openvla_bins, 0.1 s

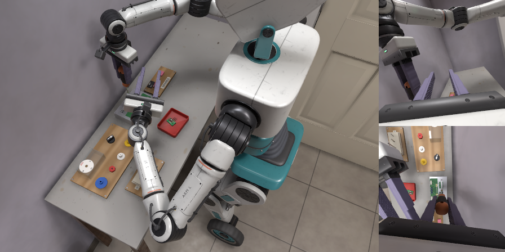R -242 -183 1180, -4 51 86, -79 -55 28, 33. L -139 -192 1144, 11 -87 48, 98 19 11, 47. Base. Camera 1887, -1 -53 -85

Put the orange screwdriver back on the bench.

128 127 128 126 146 159 1 128 128 128 128 128 128 93 128 128 128
